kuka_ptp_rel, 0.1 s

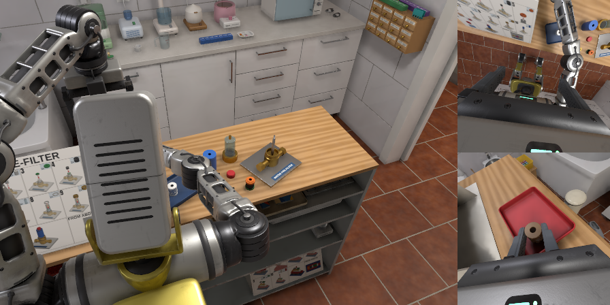R joints 76 -4 -84 32 116 -41 -52, 642 118 38, 30 73 -61, 92 -38 0, 31. L joints 161 0 -125 58 -16 110 -132, 341 13 464, 0 0 -100, 0 -100 0, 110. Torso joints 407. Base. Camera -332 -29 931, 68 -26 -68, -35 -94 1

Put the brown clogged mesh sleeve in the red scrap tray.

R: GRIP(27.0)
